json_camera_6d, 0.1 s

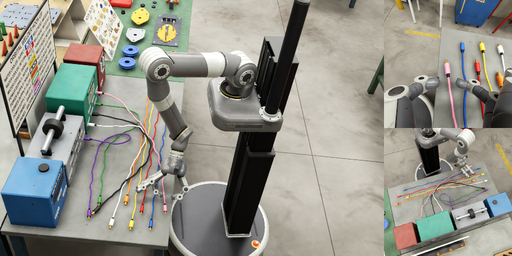R -107 296 1819, -22 98 2, -97 -22 -11, 32, tips 0 -29 158, 30 124 157, 0 27 160, -30 125 157. Base. Camera 1490, 9 -73 -67
{"arm": {"position": [-0.107, 0.296, 1.819], "rotation": [0.105, 0.041, -0.994, -0.970, -0.215, -0.112], "gripper": 0.032, "thumb": [0.000, -0.029, 0.158], "index": [0.030, 0.124, 0.157], "middle": [0.000, 0.027, 0.160], "ring": [-0.030, 0.125, 0.157]}, "base": [0.000, 0.000, 0.000]}

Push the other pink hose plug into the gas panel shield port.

{"arm": {"position": [-0.105, 0.300, 1.819], "rotation": [0.115, 0.039, -0.993, -0.971, -0.207, -0.121], "gripper": 0.032, "thumb": [0.000, -0.029, 0.158], "index": [0.030, 0.124, 0.158], "middle": [0.000, 0.027, 0.160], "ring": [-0.030, 0.125, 0.157]}, "base": [0.000, 0.000, 0.000]}
